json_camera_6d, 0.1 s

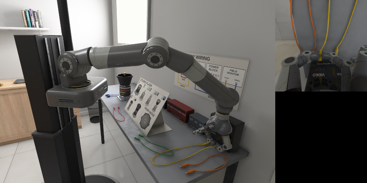R 406 289 821, -2 93 36, -38 -34 86, 4, tips 0 -17 158, 30 124 157, 0 10 161, -30 124 157. Base. Camera 579, 1 -94 -33
{"arm": {"position": [0.406, 0.289, 0.821], "rotation": [-0.925, 0.121, -0.360, -0.380, -0.336, 0.862], "gripper": 0.004, "thumb": [0.000, -0.017, 0.158], "index": [0.030, 0.124, 0.157], "middle": [0.000, 0.010, 0.161], "ring": [-0.030, 0.124, 0.157]}, "base": [0.000, 0.000, 0.000]}

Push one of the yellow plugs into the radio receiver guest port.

{"arm": {"position": [0.405, 0.285, 0.823], "rotation": [-0.925, 0.121, -0.360, -0.380, -0.336, 0.862], "gripper": 0.000, "thumb": [0.000, -0.009, 0.154], "index": [0.030, 0.128, 0.153], "middle": [0.000, -0.003, 0.153], "ring": [-0.030, 0.128, 0.153]}, "base": [0.000, 0.000, 0.000]}
